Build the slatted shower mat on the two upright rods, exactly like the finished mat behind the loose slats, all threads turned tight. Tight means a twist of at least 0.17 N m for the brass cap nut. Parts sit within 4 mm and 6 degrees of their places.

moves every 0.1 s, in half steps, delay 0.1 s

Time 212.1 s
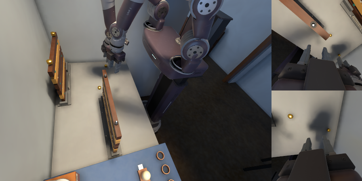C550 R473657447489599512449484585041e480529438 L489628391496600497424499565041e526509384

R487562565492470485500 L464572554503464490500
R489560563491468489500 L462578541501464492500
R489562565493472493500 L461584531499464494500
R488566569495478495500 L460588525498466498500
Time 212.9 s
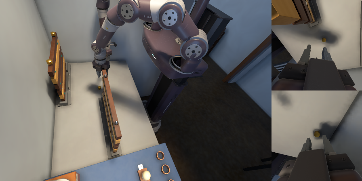C550 R468686475501600499425501566041e468558475 L470666407508600497403508522041e504548396

R499510504 L470592512505496511500
L478578513505500511500
L486554512503502510500
L495532509
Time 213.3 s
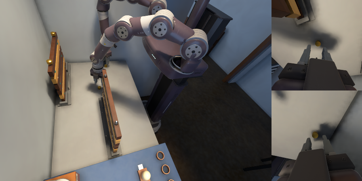C550 R467688477500600500426500567041e468562477 L464684409503600499402503520041e502569397

L497514506501502504500
hold
hold
hold
hold
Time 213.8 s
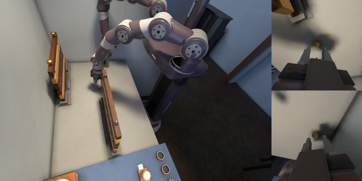C550 R467688477500600500426500567041e468561477 L463687410500600500402500521041e502574398

hold
R503496496 L503498496
hold
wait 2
R505518497 L504518499
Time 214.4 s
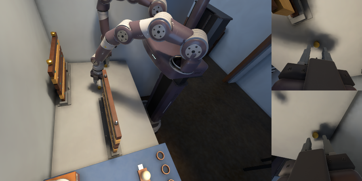C550 R467688476500600500426500567041e468561476 L463687410500600500402500521041e502574398

R507536493 L504536499
R507542493 L505542497
R505538495 L503538496
R505526497 L502528498
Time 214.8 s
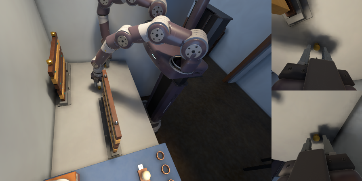C550 R468695475500600500426500567041e468568476 L464694410500600500402500521041e503581397

R502512498 L502514500
R502504500 L502504500
hold
L502498498
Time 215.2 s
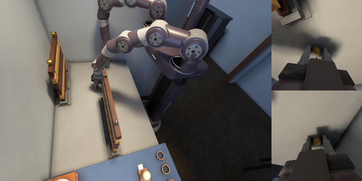C550 R468699475500600500426500567041e469572475 L464698410500600500402500521041e504586397

R502498498500500500460 L502498498500500500460
hold
hold
hold
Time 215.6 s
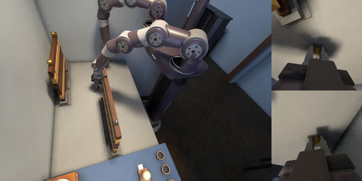C550 R468699475500600500426500567024e469572475 L464698410500600500402500521024e504586397

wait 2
R500482500 L502484498
R500466500 L502466498
R502452498 L502442498
R505442495500498500500 L501420496500498500500
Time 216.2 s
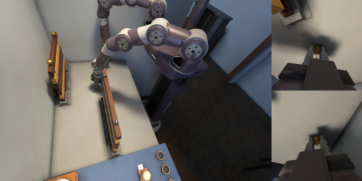C550 R468696475500600500426500567024e469569476 L463695410500600500402500521025e503582397

R507440479500492498500 L492406487500494500500
R508440461501486496500 L485402476500492498500
R510434441499478494500 L481402465499486496500
R514426427499472492500 L480404457499478494500
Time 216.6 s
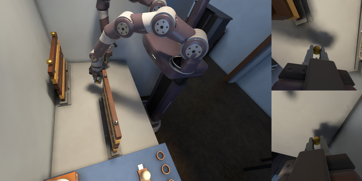C550 R469683471501600500422501562024e468556471 L462676407499600500402499518025e501563396

R517424422499468490500 L480406453499474494500
R517426422499466490500 L483408447497472493500
R517426424499464492500 L488412442499470496500
R517426424501464492500 L491414438498470498500
